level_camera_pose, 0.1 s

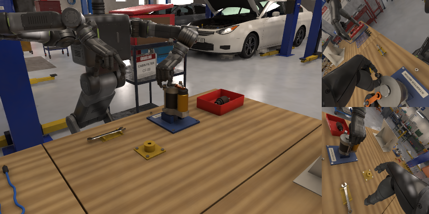R -197 230 871, 0 100 0, 97 0 -23, 92, tips 15 -7 124, 24 100 125, 6 100 125, -10 40 66, -22 39 59. L 14 317 1012, -1 100 0, 85 1 53, 11, tips 15 -29 124, 16 -66 125, 6 -45 71, -10 -40 64, -22 -40 58. Base. Camera 1312, -1 39 92, 100 2 0
R451558468500600500597500477092t500500500i500500500m500500500r500500500l500500500 L503579503499600500585501553011t500500500i500500500m500500500r500500500l500500500 B500500500

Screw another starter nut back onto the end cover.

L503579503499600498556502583011t501500500m500500501r500500502
